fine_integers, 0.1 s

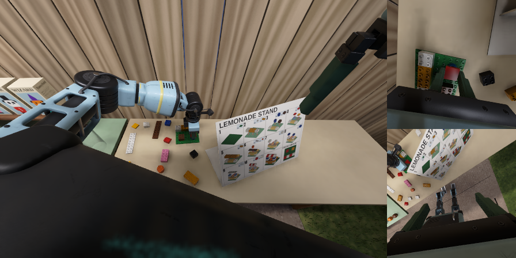R 337 -142 1252, 0 0 -100, 0 -100 0, 110. L 523 166 822, 0 0 -100, -91 -42 0, 31. Base. Head 20 52. Camera 145 26 1377, 58 21 -79, 34 -94 0
33722,-14207,125230,31415,-12,-26,11000,52306,16559,82239,26494,-16860,4,3090,0,0,0,3507,9065

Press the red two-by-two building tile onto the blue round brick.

33719,-14202,125227,31415,-11,-26,11000,52301,16567,81888,26493,-16861,13,0,8,9,-2,3504,9061
